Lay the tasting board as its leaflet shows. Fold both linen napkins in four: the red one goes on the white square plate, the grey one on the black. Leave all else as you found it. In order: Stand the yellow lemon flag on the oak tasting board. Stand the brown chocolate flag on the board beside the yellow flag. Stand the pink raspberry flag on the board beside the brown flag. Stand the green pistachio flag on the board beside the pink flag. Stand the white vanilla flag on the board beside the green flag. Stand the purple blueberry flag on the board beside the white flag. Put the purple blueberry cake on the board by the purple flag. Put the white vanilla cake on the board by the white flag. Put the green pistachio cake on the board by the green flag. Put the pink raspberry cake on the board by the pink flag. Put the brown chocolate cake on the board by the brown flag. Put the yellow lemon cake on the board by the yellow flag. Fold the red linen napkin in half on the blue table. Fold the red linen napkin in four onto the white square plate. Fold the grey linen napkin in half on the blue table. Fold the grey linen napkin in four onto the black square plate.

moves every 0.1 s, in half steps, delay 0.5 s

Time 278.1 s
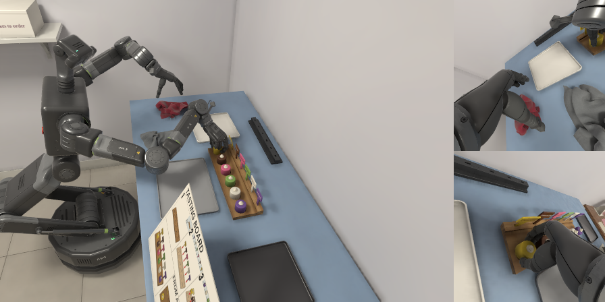C541 R504728515500600500588500453036t515521625i524572626m506571626r491540564l479539558e443705462 L442689566500600500408500460096t515512623i521394624m504394625r487393622l472396602e379658622

Rt500498500i500503500m500503500
Rt500497500i500503500m500503500
Rt500495500i500505500m500505500
Rt500493500i500507500m500507500r500500501l500500501
Rt500495500r500500502
Rl500500501
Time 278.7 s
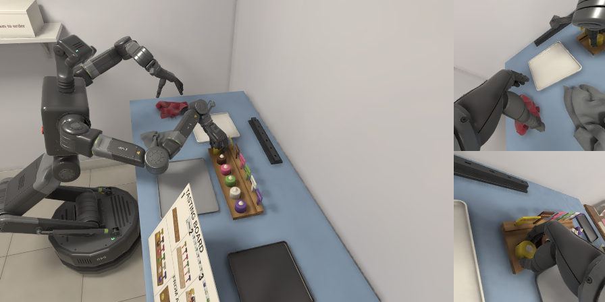C541 R504728515500600500588500453038t515519625i524573626m506572626r491540564l479539558e443705462 L442689566500600500408500460096t515512623i521394624m504394625r487393622l472396602e379658622

Rl500500501
hold
R498494500t500501500
R496478501
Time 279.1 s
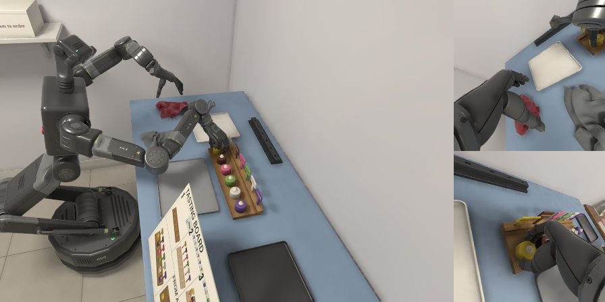C541 R504728515500600500588500453049t515514625i524579626m507578626r491540564l479539558e443705462 L442689566500600500408500460096t515512623i521394624m504394625r487393622l472396602e379658622

R496458501
R494446501e505468507
R494448501
R496466501
hold
